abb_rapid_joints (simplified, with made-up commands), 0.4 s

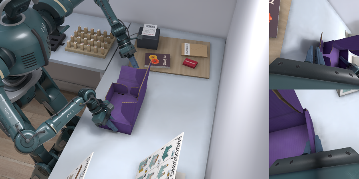R joints 52 21 -75 104 24 -82 67, 491 -13 25, 56 11 -82, 17 -99 -2, 9. L joints 80 92 -104 125 58 -26 68, 431 329 85, 64 -30 -71, 14 -86 49, 9. Torso joints 372. Base. Camera 942 -793 1170, -30 64 -71, 90 44 2
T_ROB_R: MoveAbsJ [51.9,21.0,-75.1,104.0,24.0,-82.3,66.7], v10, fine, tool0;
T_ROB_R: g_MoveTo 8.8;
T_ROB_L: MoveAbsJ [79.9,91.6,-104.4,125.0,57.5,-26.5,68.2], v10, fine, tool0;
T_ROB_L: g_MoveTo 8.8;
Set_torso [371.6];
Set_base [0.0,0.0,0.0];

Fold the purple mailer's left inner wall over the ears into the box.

T_ROB_R: MoveAbsJ [51.6,20.9,-75.4,103.4,23.9,-81.9,66.7], v10, fine, tool0;
T_ROB_R: g_MoveTo 0.0;
T_ROB_L: MoveAbsJ [82.1,86.4,-99.9,130.1,53.9,-35.6,78.9], v150, fine, tool0;
T_ROB_L: g_MoveTo 41.9;
